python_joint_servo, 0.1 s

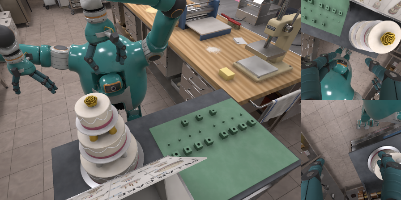R joints 108 96 -56 127 131 -107 -26, 261 -278 297, 0 0 -100, 0 100 0, 126, tips 0 -75 146, 12 74 147, -12 74 147. L joints 152 48 -97 77 -37 107 8, 340 60 451, 0 3 -100, 60 -80 -2, 69, tips 0 44 146, 12 -43 147, -12 -42 147. Torso joints 486. Base. Camera 854 168 786, -71 4 -71, 8 100 -2
right.servo_j([1.877, 1.671, -0.985, 2.215, 2.280, -1.868, -0.450])
right.gripper.move(0.126)
right.move_thumb(0.000, -0.075, 0.146)
right.move_index(0.012, 0.074, 0.147)
right.move_middle(-0.012, 0.074, 0.147)
left.servo_j([2.654, 0.842, -1.695, 1.342, -0.639, 1.866, 0.134])
left.gripper.move(0.069)
left.move_thumb(0.000, 0.044, 0.146)
left.move_index(0.012, -0.043, 0.147)
left.move_middle(-0.012, -0.042, 0.147)
torso.move(0.486)
base.move(0.000, 0.000, 0.000)

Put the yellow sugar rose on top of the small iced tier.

right.servo_j([1.877, 1.671, -0.985, 2.214, 2.279, -1.869, -0.451])
left.servo_j([2.667, 0.875, -1.687, 1.390, -0.624, 1.867, 0.157])
left.move_thumb(0.000, 0.043, 0.146)
left.move_middle(-0.012, -0.043, 0.147)
